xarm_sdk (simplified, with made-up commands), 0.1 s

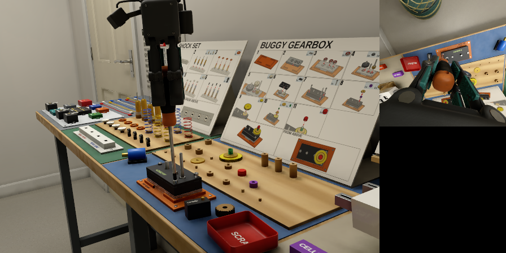R 673 -108 196, 0 0 -100, 77 63 0, 30. Camera 213 -556 291, 73 64 -24, 65 -76 -6
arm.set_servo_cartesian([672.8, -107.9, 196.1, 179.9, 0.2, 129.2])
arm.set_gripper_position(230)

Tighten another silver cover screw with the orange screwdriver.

arm.set_servo_cartesian([673.0, -108.4, 195.8, 179.8, -0.2, 126.1])
arm.set_gripper_position(159)
